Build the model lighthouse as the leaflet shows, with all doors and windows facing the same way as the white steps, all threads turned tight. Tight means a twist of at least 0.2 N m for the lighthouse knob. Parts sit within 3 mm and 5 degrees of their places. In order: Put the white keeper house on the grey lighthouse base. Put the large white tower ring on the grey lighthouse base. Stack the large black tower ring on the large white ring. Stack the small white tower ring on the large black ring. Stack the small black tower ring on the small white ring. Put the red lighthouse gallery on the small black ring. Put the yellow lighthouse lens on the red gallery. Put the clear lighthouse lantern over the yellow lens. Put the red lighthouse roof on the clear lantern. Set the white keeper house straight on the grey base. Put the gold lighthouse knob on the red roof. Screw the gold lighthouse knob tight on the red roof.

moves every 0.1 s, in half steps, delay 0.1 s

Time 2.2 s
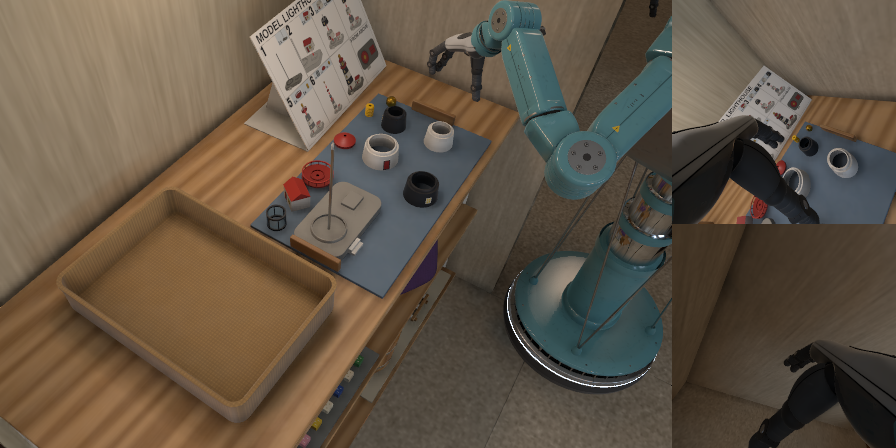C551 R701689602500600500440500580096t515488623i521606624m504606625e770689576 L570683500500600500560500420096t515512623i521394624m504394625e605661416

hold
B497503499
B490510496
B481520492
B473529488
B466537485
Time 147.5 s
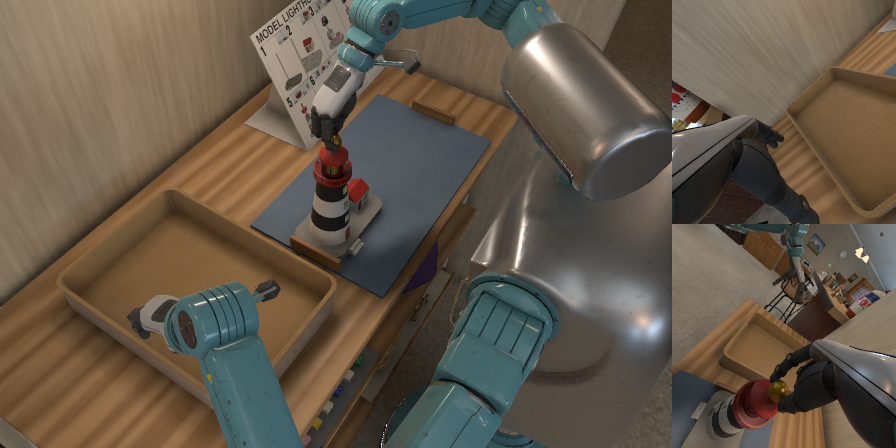C551 R506675442502600500427501432000t500537624i529560625m506544569e582633497 L455683343500600500585500447096t515512623i521394624m504394625e510665273

Rt509504500i495494498
Rt510504499i494495498m500500501
Rt511504498i493495497
Rt512505498i493494497
Rt511506497i493493497
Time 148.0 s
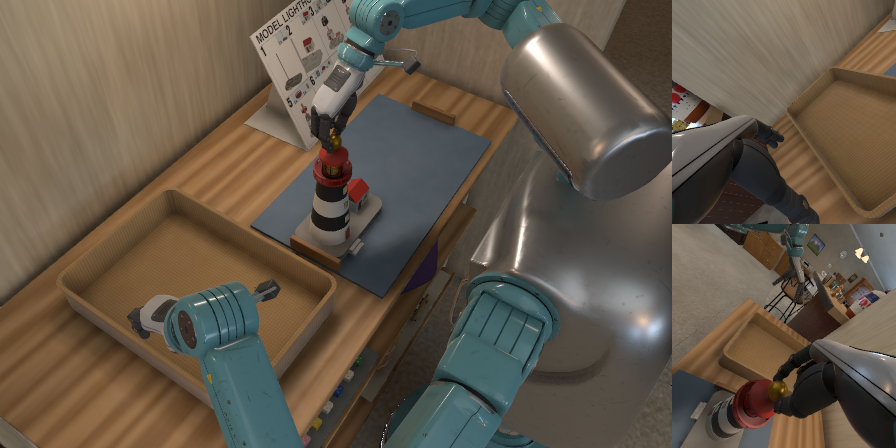C551 R506675442502600500427501432008t507532625i522565625m506544570e582633497 L455683343500600500585500447096t515512623i521394624m504394625e510665273

Rt510508498i494492498
hold
Rt504499500i498501500
Rt502496500i499504500
Rt502495500i500504500
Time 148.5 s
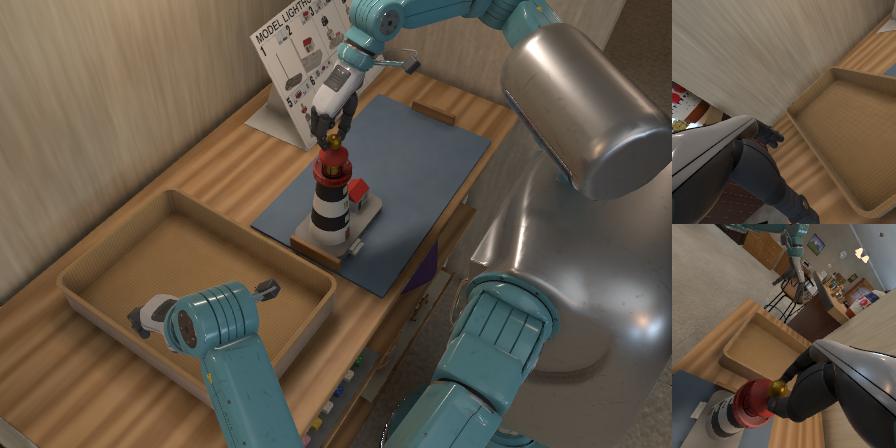C551 R506675443502600500427501432013t514528625i515567626m506544570e582633497 L455683343500600500585500447096t515512623i521394624m504394625e510665273

Rt496497500i504503500
Rt489501500i511499500
Rt484506500i515495500
Rt486508500i513492500
Rt494509499i506492499
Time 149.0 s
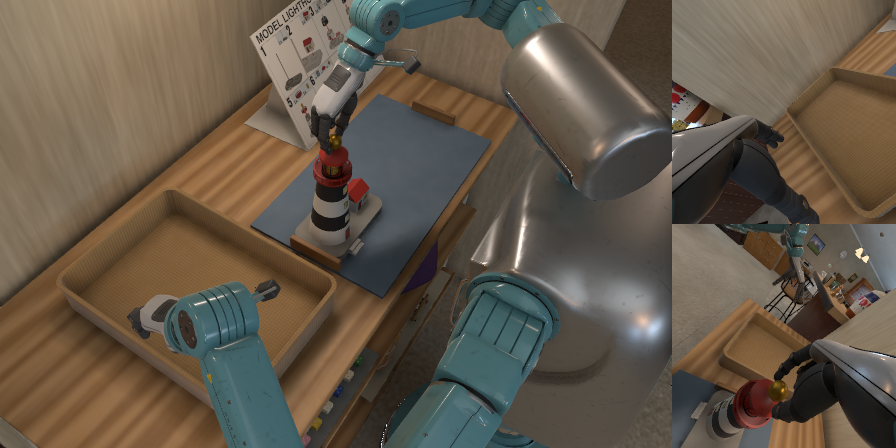C551 R506675442502600500427501432011t500529625i530565626m506544570e582633497 L455683343500600500585500447096t515512623i521394624m504394625e510665273

Rt502510499i498491498
Rt507511499i494490498
Rt509506500
Rt508504500i495494499
Rt508504500i495494498
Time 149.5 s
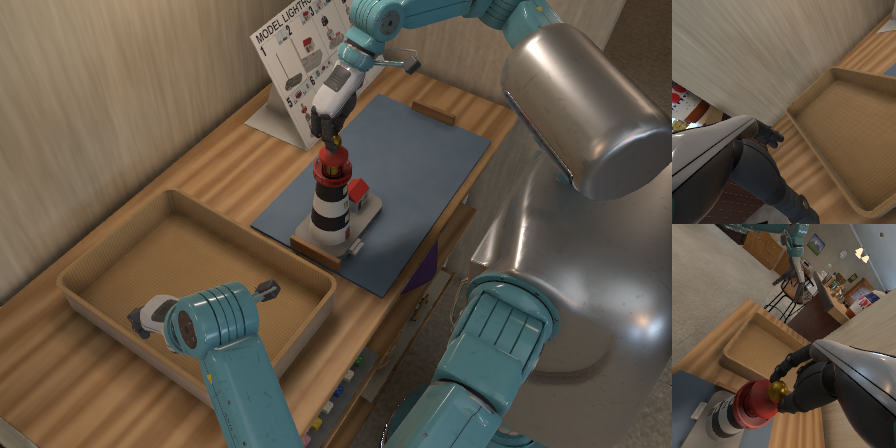C551 R506675442502600500427501432001t501536624i529560626m506544570e582633497 L455683343500600500585500447096t515512623i521394624m504394625e510665273

Rt509504499i494494497
Rt510504498i494494497
Rt511505498i493494497
Rt511506498i493493498
Rt511507498i494493498
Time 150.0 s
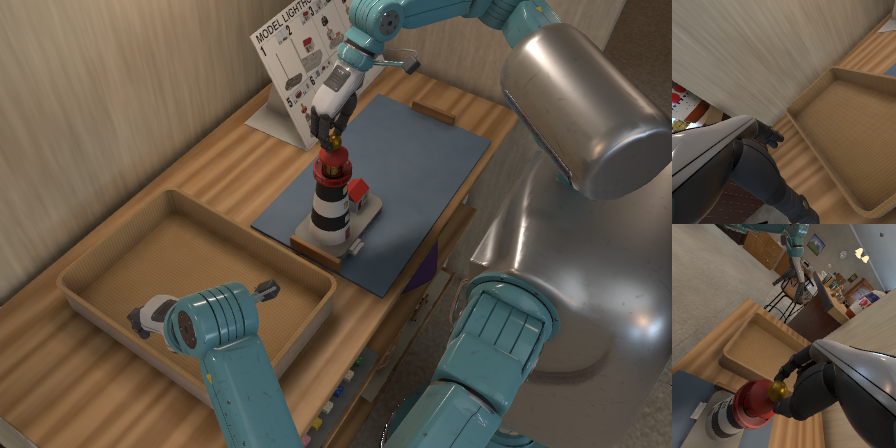C551 R506675442502600500427501432009t508531625i520565626m506544570e582633497 L455683343500600500585500447096t515512623i521394624m504394625e510665273

Rt510508498
Rt505499500i497500500
Rt503497500i498503500
Rt502495500i499505500
Rt499497499i502504499
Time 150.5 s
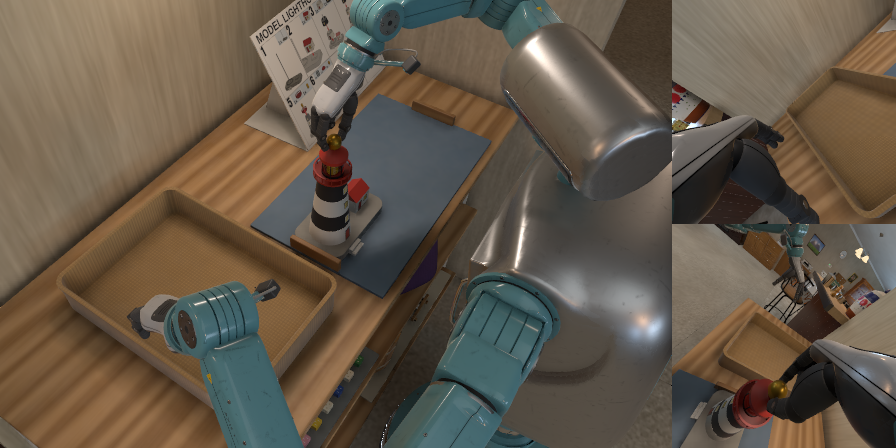C551 R506675442502600500427501432015t515527625i515568626m506544570e582633497 L455683343500600500585500447096t515512623i521394624m504394625e510665273

Rt492499499i508501499
Rt485504500i513496500
Rt484508500i515492500
Rt490509500i509492500
Rt499510500i501492499
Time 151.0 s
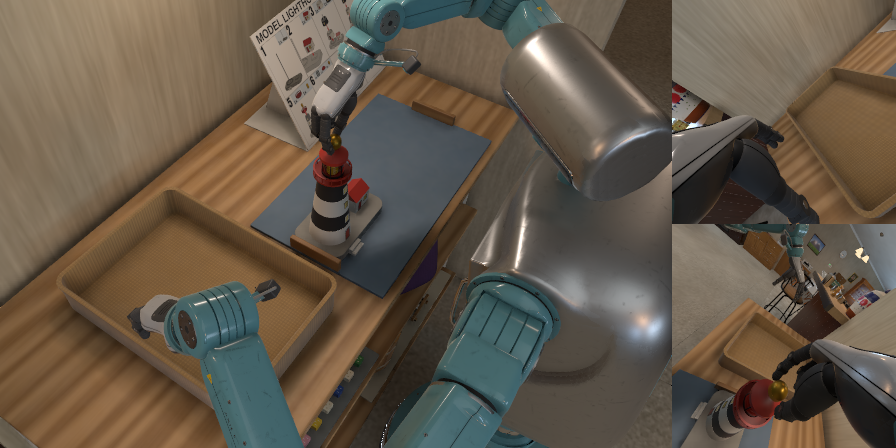C551 R506675442502600500427501432008t498531625i531563625m506544570e582633497 L455683343500600500585500447096t515512623i521394624m504394625e510665273

Rt506510499i495491498
Rt508510499i494490498
Rt508505500i496493499
Rt508504500i495494498
Rt509503499
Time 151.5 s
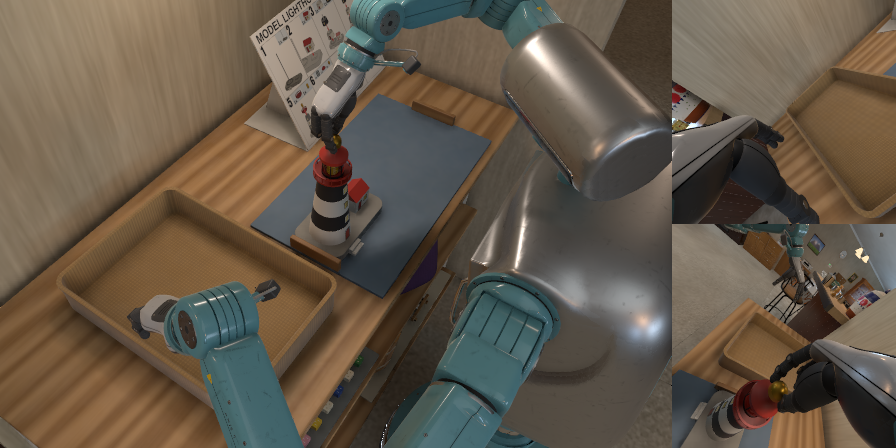C551 R506675442502600500427501432001t501536625i528561626m506544570e582633497 L455683343500600500585500447096t515512623i521394624m504394625e510665273

Rt510503499i494495497
Rt511504498i493494497
Rt511505498i492494497
Rt511507498i493493498
Rt510508498
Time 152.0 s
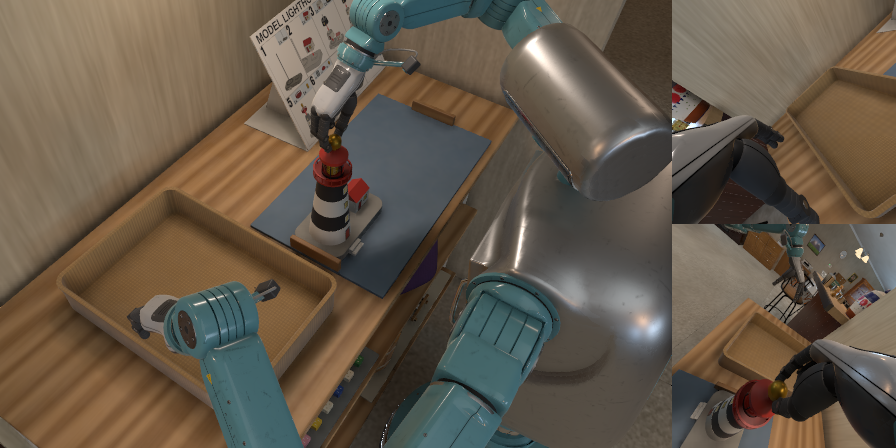C551 R506675442502600500427501432009t510530625i518565625m506544570e582633497 L455683343500600500585500447096t515512623i521394624m504394625e510665273

Ri498492498
Rt504498500i499502500
Rt503495500i499505500
Rt501495500
Rt495498500i505502500
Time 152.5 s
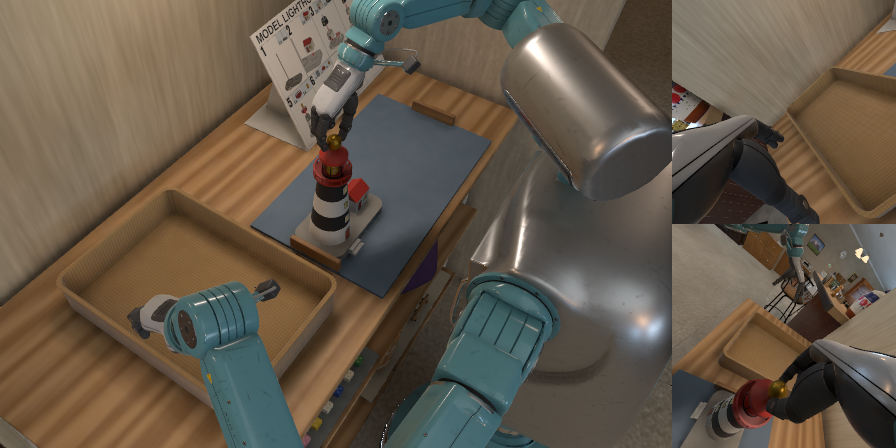C551 R506675442502600500427501432015t515527625i515569626m506544570e582633497 L455683343500600500585500447096t515512623i521394624m504394625e510665273

Rt487502500i511498500
Rt483507500i515493500
Rt487509499i512492499
Rt496509499i505492499
Rt504510499i498491498
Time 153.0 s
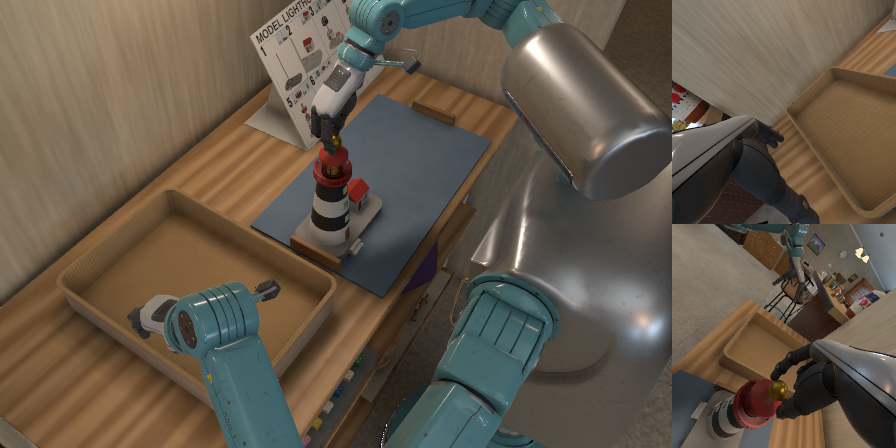C551 R506675442502600500427501432005t498533625i532562625m506544570e582633497 L455683343500600500585500447096t515512623i521394624m504394625e510665273

Rt508510499i494490498
Rt508506500i494493499
Rt508504500
Ri495494498
Rt509504499i494494497
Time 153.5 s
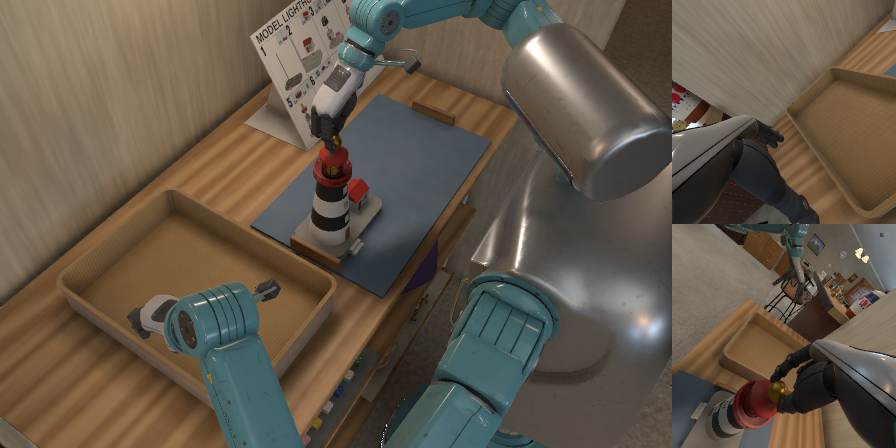C551 R506675442502600500427501432003t502535625i528561626m506544570e582633497 L455683343500600500585500447096t515512623i521394624m504394625e510665273

Rt510504498i493495497
Rt511505498i493494497
Rt511506498i493493498
Rt510508498i494492498
Rt509509498
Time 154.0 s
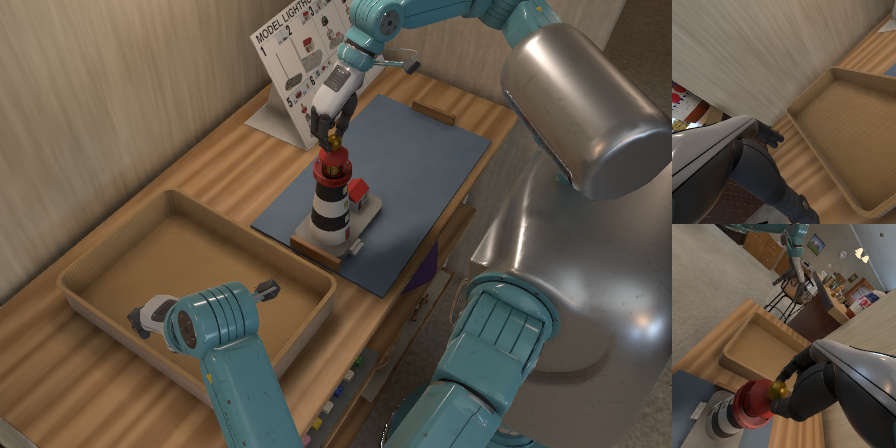C551 R506675442502600500427501432010t510530625i518565626m506544570e582633497 L455683343500600500585500447096t515512623i521394624m504394625e510665273

Rt504499500i498501500
Rt502496500i499504500
Rt502495499i500505499
Rt498497499i503503499
Rt490500500i509500500
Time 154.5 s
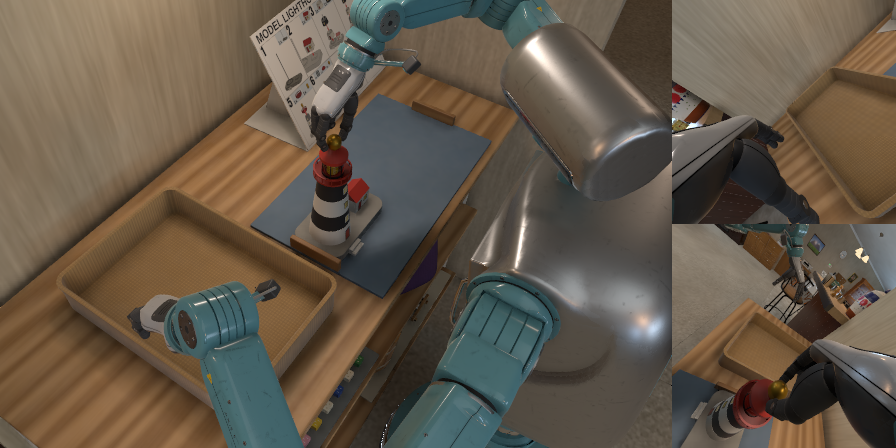C551 R506675442502600500427501432016t515526625i515569625m506544570e582633497 L455683343500600500585500447096t515512623i521394624m504394625e510665273

Rt484505500i514495500
Rt484508500i514492500
Rt492509500i508492500
Rt501510499i500492499
Rt508511499i495490498
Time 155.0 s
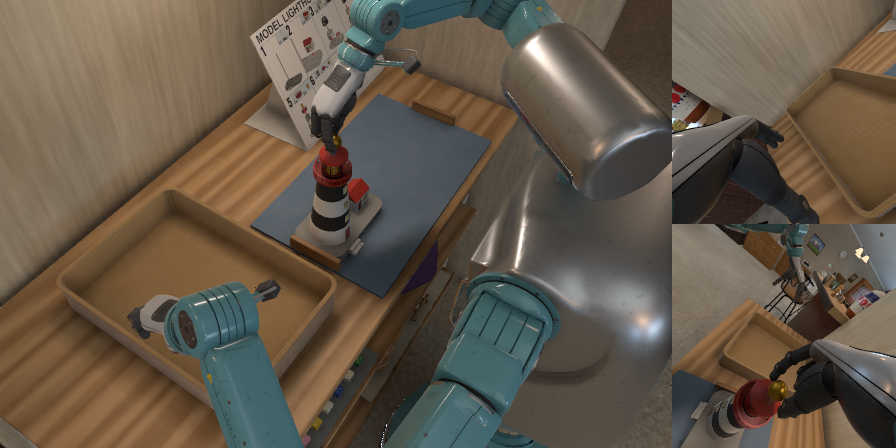C551 R506675442502600500427501432006t497532625i532562625m506544570e582633497 L455683343500600500585500447096t515512623i521394624m504394625e510665273

Rt508509499i494491498
Rt508504500i495493498
Ri495494498
Rt509503499i494495497
Rt510504499i493495498
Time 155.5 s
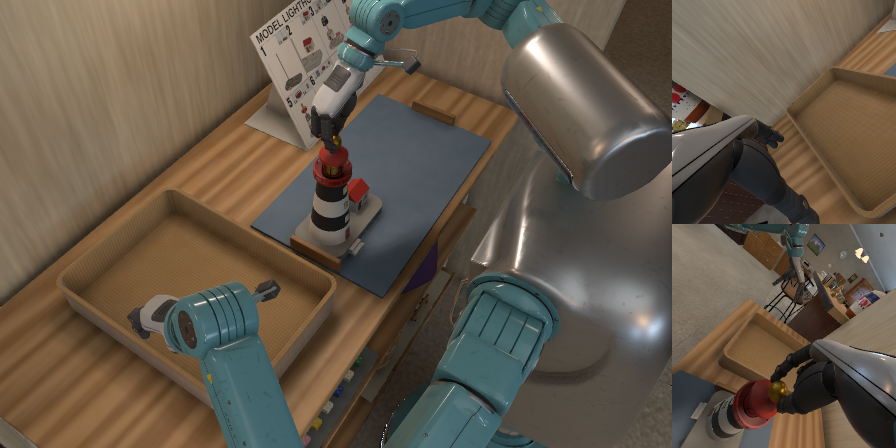C551 R506675442502600500427501432003t502535625i527561626m506544570e582633497 L455683343500600500585500447096t515512623i521394624m504394625e510665273

Rt511504498i493494497
Rt511506498i493493498
Rt511507498i494493498
Rt510508498
hold
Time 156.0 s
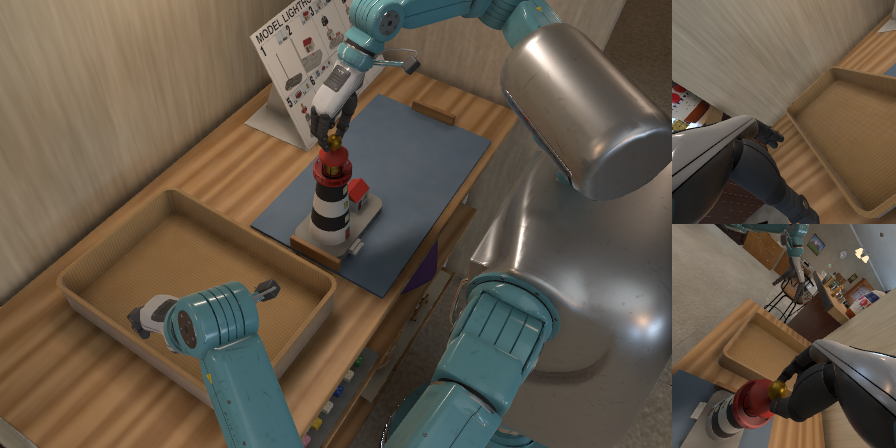C551 R506675443502600500427501432010t512530625i516566626m506544570e582633497 L455683343500600500585500447096t515512623i521394624m504394625e510665273

Rt503498500i498502500
Rt502495500i499505500
Rt500495499i500505499
Rt493498499i506502499
Rt486503500i512497500
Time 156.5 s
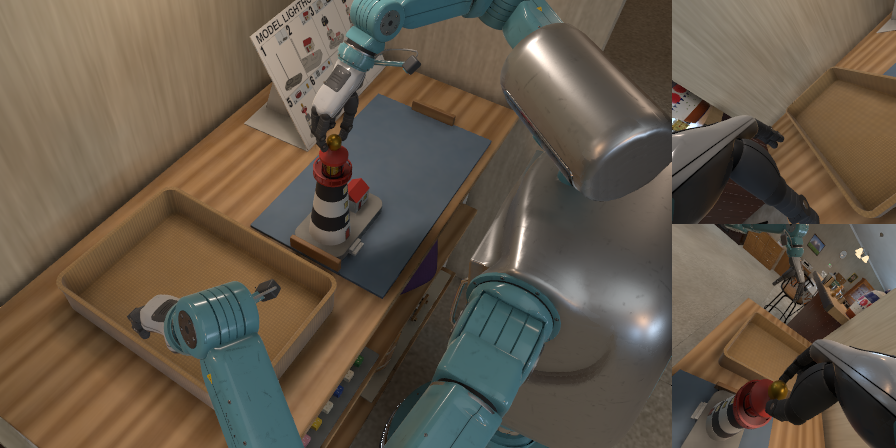C551 R506675442502600500427501432017t513525624i517570625m506544570e582633497 L455683343500600500585500447096t515512623i521394624m504394625e510665273

Rt484508500i515493500
Rt489509500i511492500
Rt497509499i503492499
Rt505510500i497491499
Rt508510499i494490498
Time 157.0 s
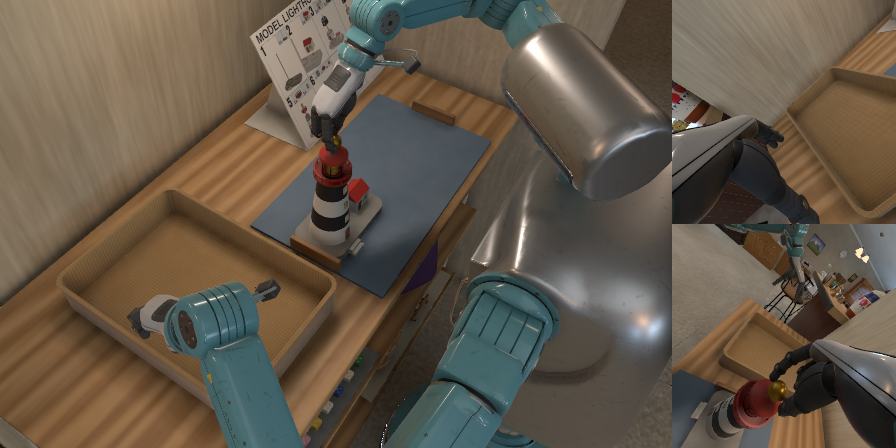C551 R506675442502600500427501432001t499536624i530560625m506544570e582633497 L455683343500600500585500447096t515512623i521394624m504394625e510665273

Rt508505500i495493499
Rt508504500i495494498
Rt509503499
Rt510504499i494495497
Rt511504498i493495497
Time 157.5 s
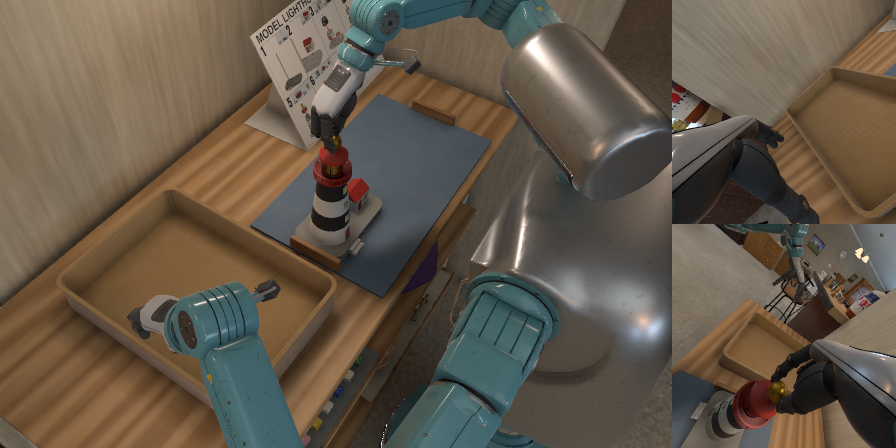C551 R506675442502600500427501432004t503534625i526562626m506544570e582633497 L455683343500600500585500447096t515512623i521394624m504394625e510665273

Rt511505498i492494497
Rt511507498i493493498
Rt510508498i495492498
Rt509509498
Rt504499500i498501500
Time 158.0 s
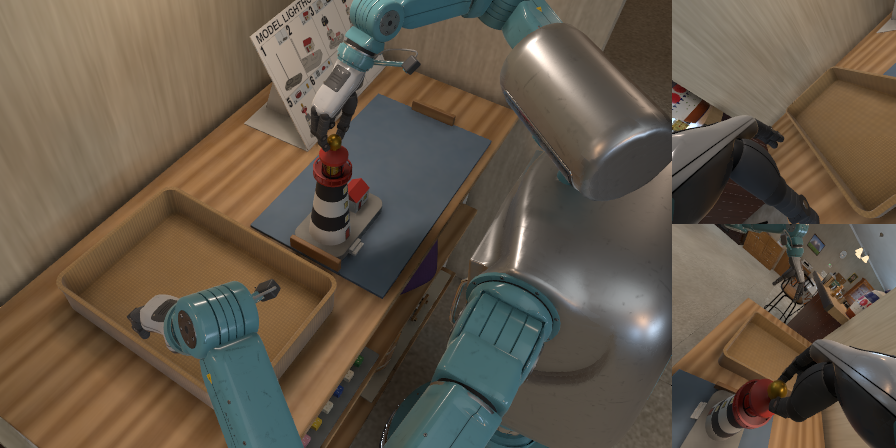C551 R506675443502600500427501432010t513530625i516566626m506544570e582633497 L455683343500600500585500447096t515512623i521394624m504394625e510665273

Rt503496500i499504500
Rt501495500i499505500
Rt496497499i504503499
Rt489501500i511499500
Rt484506500i515494500
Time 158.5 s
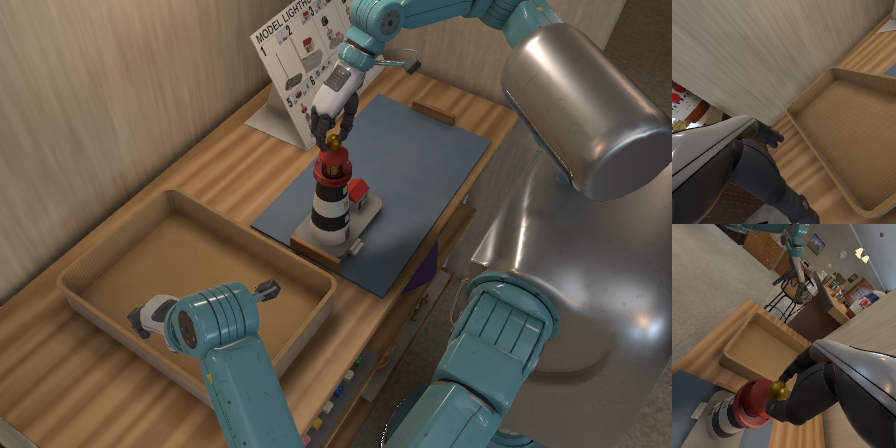C551 R506675442502600500427501432017t511525625i519570625m506544570e582633497 L455683343500600500585500447096t515512623i521394624m504394625e510665273

Rt485508500i513492500
Rt494509499i506492499
Rt503510499i499491499
Rt508511499i494490498
Rt508506500
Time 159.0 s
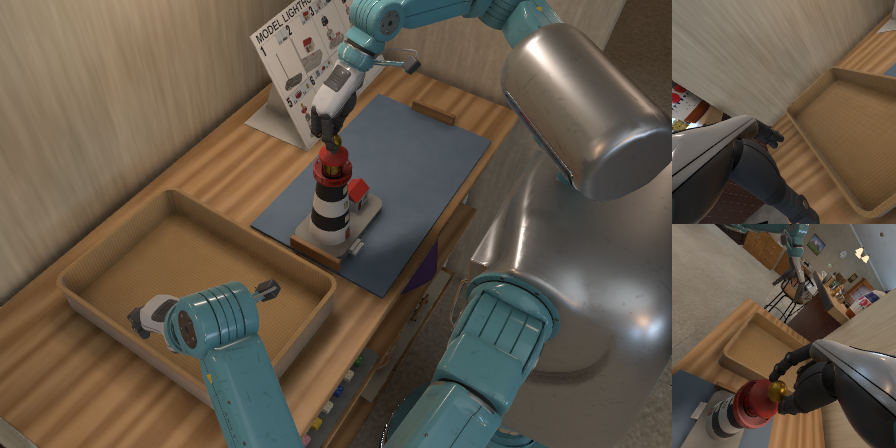C551 R506675442502600500427501432000t500537624i530560625m506544570e582633497 L455683343500600500585500447096t515512623i521394624m504394625e510665273

Rt508504500i495494498
Ri495494498
Rt509504499i494495498
Rt510504498i493495497
Rt511505498i493494497
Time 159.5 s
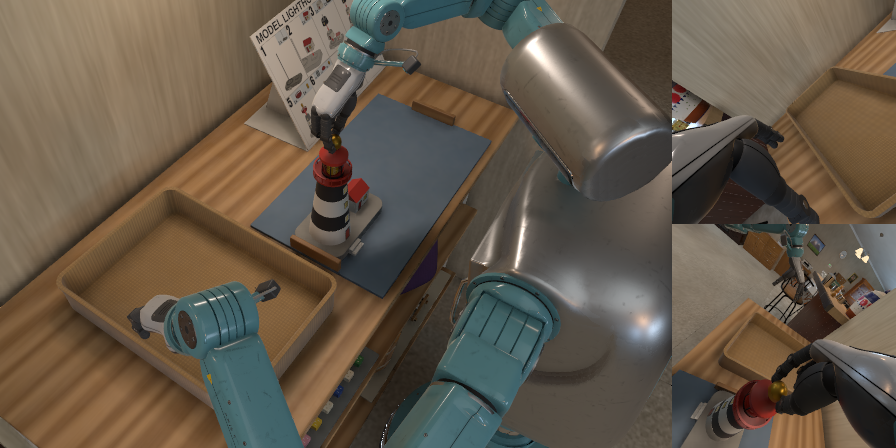C551 R506675442502600500427501432006t504533625i525563626m506544570e582633497 L455683343500600500585500447096t515512623i521394624m504394625e510665273

Rt511506498i493493497
Rt511507498i494492498
Rt509509498i496492498
R500500500t505500500i497501500
Rt503497500i499503500
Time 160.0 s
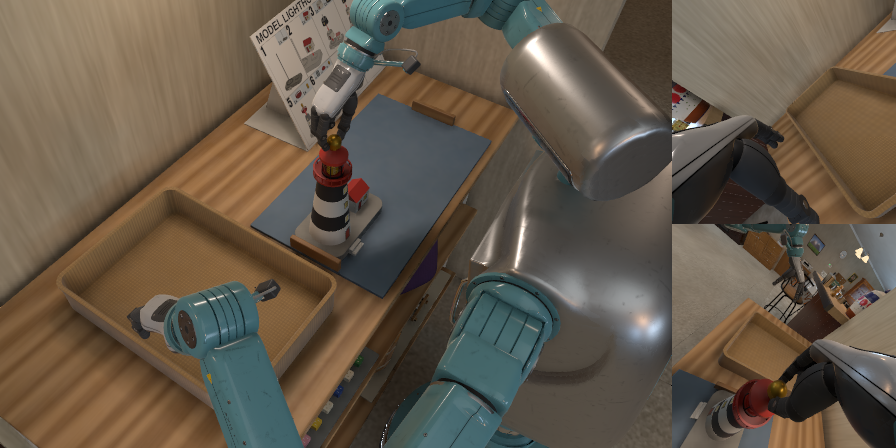C551 R506675443502600500427501432011t514529625i515566626m506544570e582633497 L455683343500600500585500447096t515512623i521394624m504394625e510665273

Rt502495500i499505500
Rt499497500i502504500
Rt492499500i508501500
Rt485504500i514496500
Rt484508499i515492499
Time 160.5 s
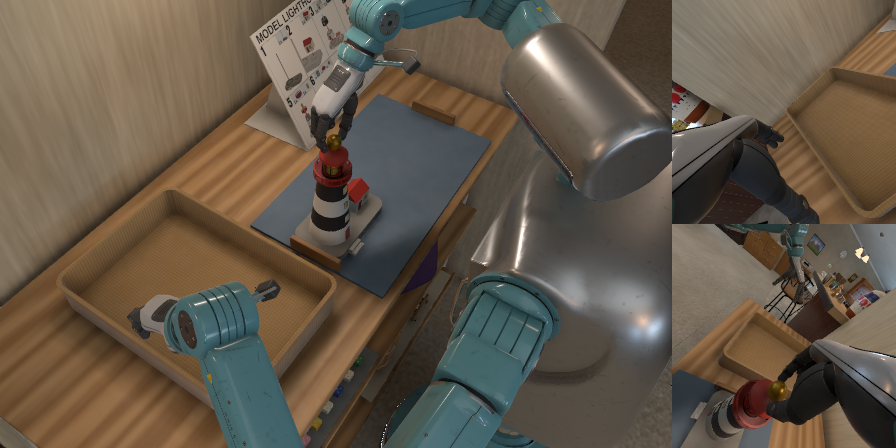C551 R506675442502600500427501432016t507526625i523569626m506544570e582633497 L455683343500600500585500447096t515512623i521394624m504394625e510665273

Rt490509499i509492499
Rt499509499i501492499
Rt506510500i495491499
Rt508510499i494490498
Rt507505500i495493498
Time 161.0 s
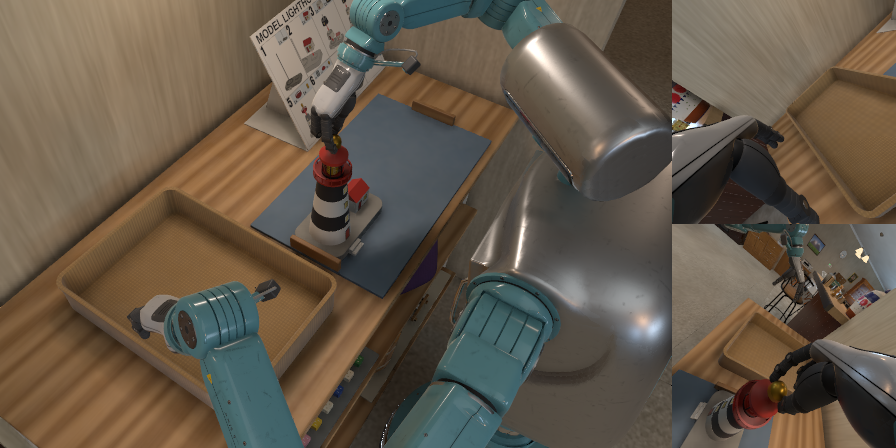C551 R506675442502600500427501432001t500536625i529560625m506544570e582633497 L455683343500600500585500447096t515512623i521394624m504394625e510665273

Rt508504500i496494498
Rt509503500i495495498
Rt510504499i494495498
Rt511504498i493495497
Rt511505497i492494497
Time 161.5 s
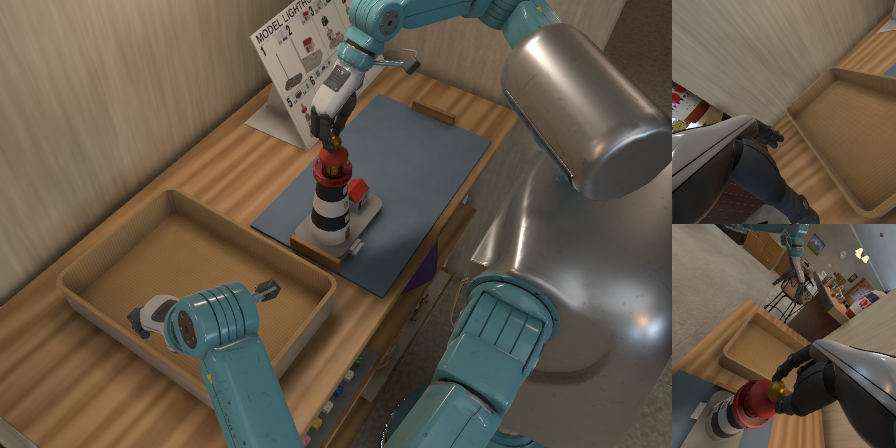C551 R506675442502600500427501432006t505533625i524563626m506544570e582633497 L455683343500600500585500447096t515512623i521394624m504394625e510665273

Rt511506497i493493497
Rt510508498i495492498
Rt508509498
Rt504498500i499502500
Rt502496500i499505500
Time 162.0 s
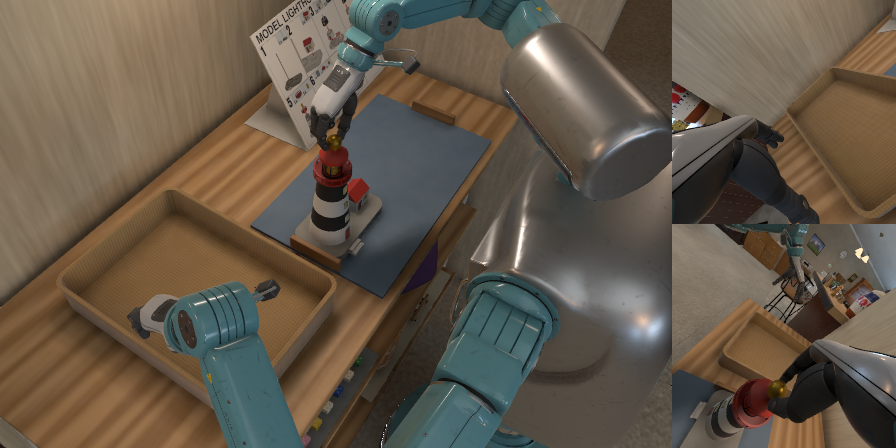C551 R506675443502600500427501432011t514529625i515566625m506544570e582633497 L455683343500600500585500447096t515512623i521394624m504394625e510665273

Rt501496500
Rt495498500i505503500
Rt488502500i512498500
Rt483506500i515494500
Rt487509500i512492500
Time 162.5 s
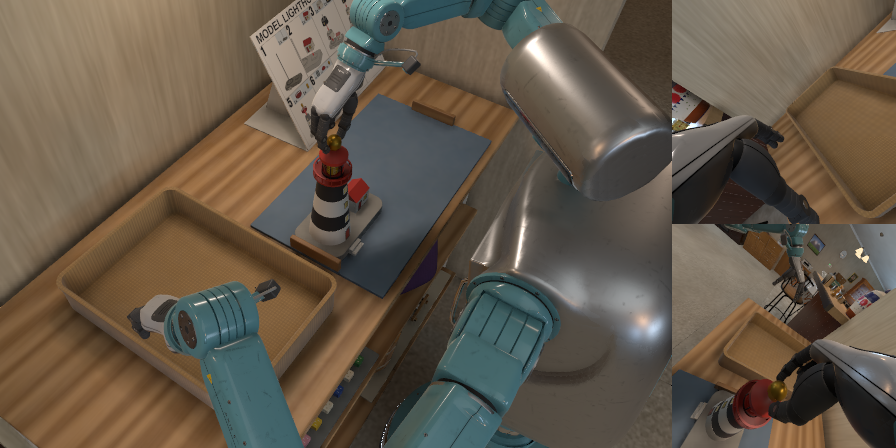C551 R506675442502600500427501432015t507526625i523569626m506544570e582633497 L455683343500600500585500447096t515512623i521394624m504394625e510665273

Rt495509499i504492499
Rt504510499i498491498
Rt508510499i494490498
Rt508505500i495493499
Rt508504500
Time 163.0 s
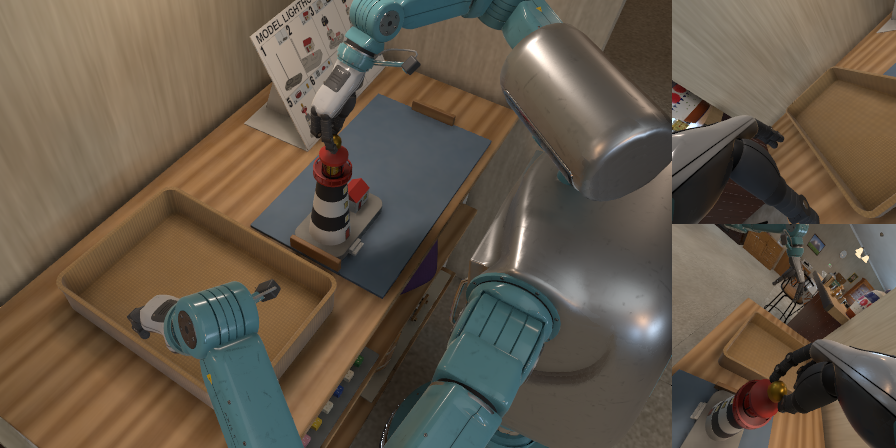C551 R506675442502600500427501432000t501537624i529560626m506544570e582633497 L455683343500600500585500447096t515512623i521394624m504394625e510665273

Rt508503500i495494498
Rt509504499i494495497
Rt510504498i493495497
Rt511505498i493494497
Rt511506498i493493498
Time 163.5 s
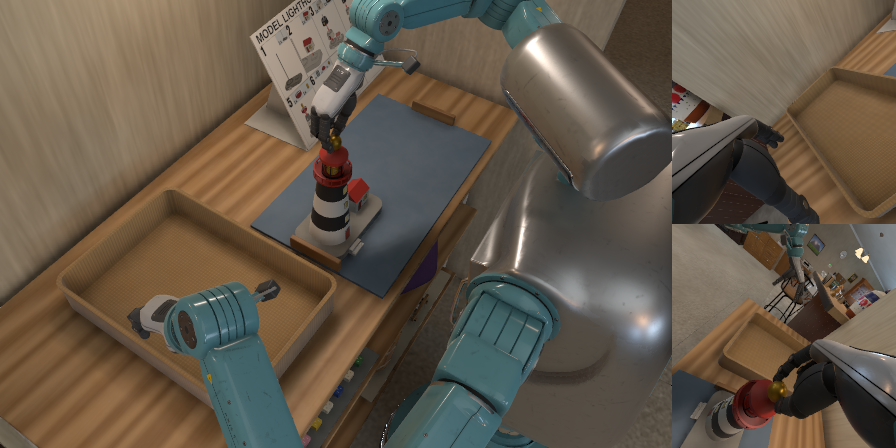C551 R506675442502600500427501432006t505533624i523564625m506544570e582633497 L455683343500600500585500447096t515512623i521394624m504394625e510665273

Rt511507498i494493498
R502500500
Rt505499500i497501500
Rt503496500i499504500
Rt502495500i499505500
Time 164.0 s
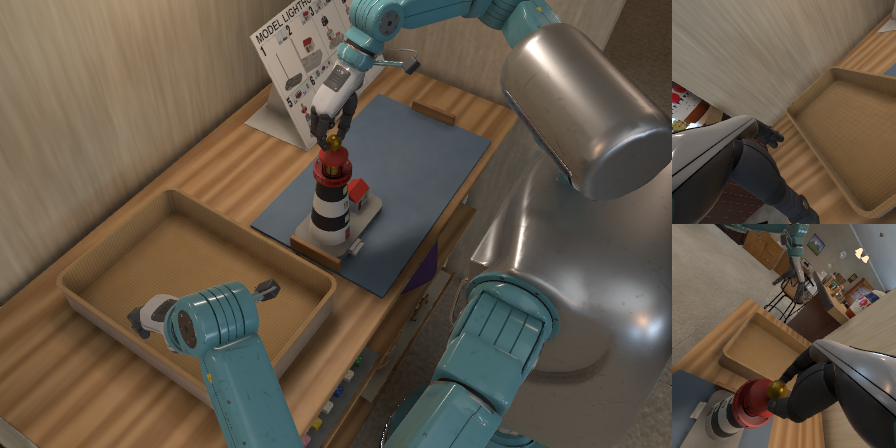C551 R506675443502600500427501432012t514529625i515566626m506544570e582633497 L455683343500600500585500447096t515512623i521394624m504394625e510665273

Rt498497500i503503500
Rt490500500i509500500
Rt484505500i514495500
Rt485508500i514492500
Rt492509499i508492499
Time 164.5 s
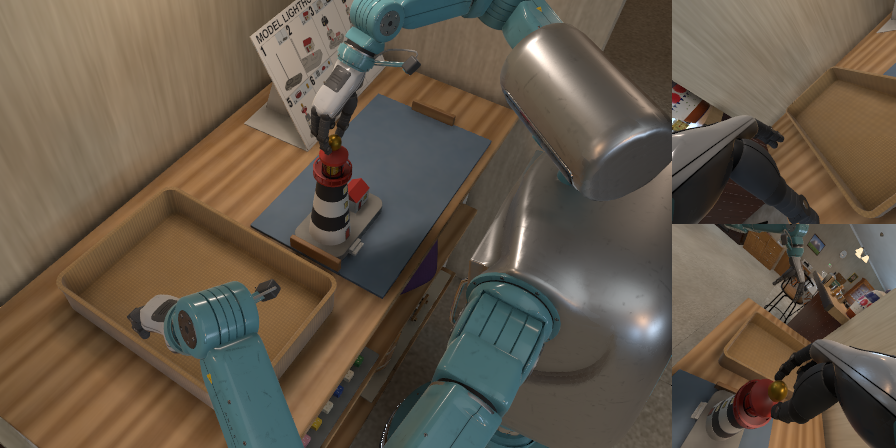C551 R506675442502600500427501432013t503527625i526567626m506544570e582633497 L455683343500600500585500447096t515512623i521394624m504394625e510665273

Rt501510499i500492498
Rt507510499i495491498
Rt508509499i494491498
Rt508504500i495494499
Ri495494498
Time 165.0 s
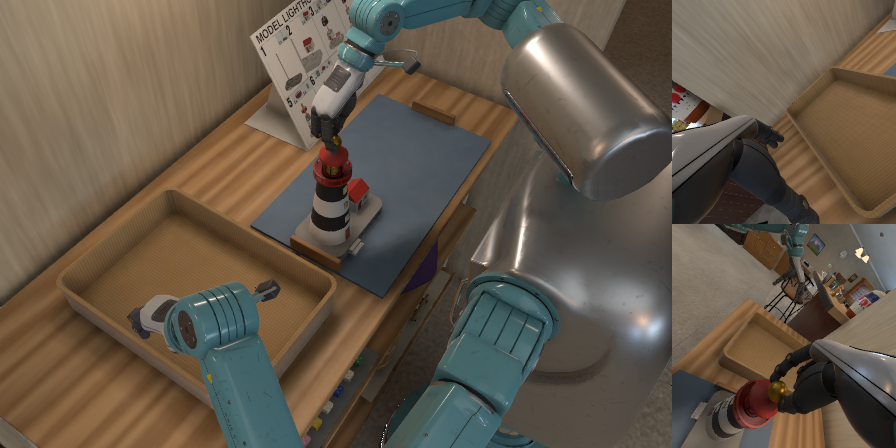C551 R506675442502600500427501432000t501537624i529560625m506544570e582633497 L455683343500600500585500447096t515512623i521394624m504394625e510665273

Rt509503500i494495498
Rt510504499i494495498
Rt511505498i493494497
Rt511506497i493494497
Rt511507497i494493497
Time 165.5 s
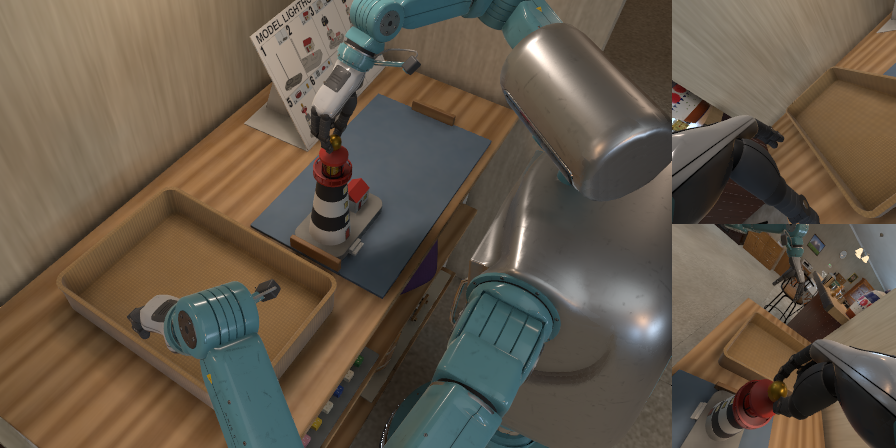C551 R506675442502600500427501432008t507531625i522564626m506544570e582633497 L455683343500600500585500447096t515512623i521394624m504394625e510665273

Rt510508498i496492498
hold
Rt503498500i498502500
Rt502495500i499505500
Rt500496500i501505500
